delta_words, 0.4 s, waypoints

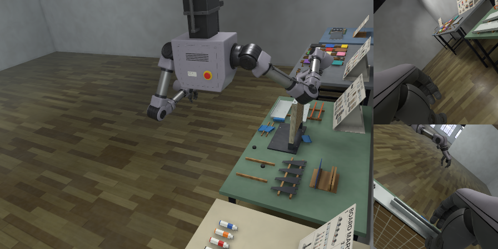R 618 754 1641, -4 100 2, -89 -4 45, 24, tips 15 28 124, 22 67 126, 5 67 125, -11 40 64, -27 39 57. L -43 870 1913, 4 96 27, -58 24 -78, 25, tips 15 -27 124, 22 -67 125, 5 -66 125, -11 -40 66, -27 -38 59. Base. Camera 1095, -5 49 87, 99 10 0

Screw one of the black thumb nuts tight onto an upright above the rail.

R right 1 up 27 near 1 close 1t500500499i500500500m500500500r500500501l500499502 L open 1t500500500i500499500m500500500r500500500l500500500 B500500500
